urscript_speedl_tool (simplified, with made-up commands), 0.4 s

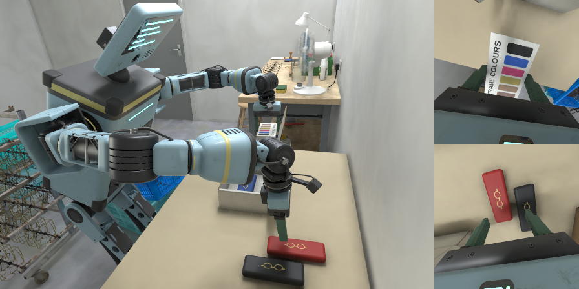R 133 516 535, 12 99 -5, -25 -1 -97, 76. L 184 493 1099, 2 100 1, -96 1 27, 79. Base. Camera 1452, -4 45 89, 100 8 0

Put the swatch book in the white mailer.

right: speedl(in_tool([0.000, 0.000, 0.000, 0.00, 0.00, 0.00]), a=5)
right: rq_move(78)
left: speedl(in_tool([0.159, 0.100, 0.000, 0.00, 0.00, 0.00]), a=5)
left: rq_move(85)
set_base([0.000, 0.000, 0.000])
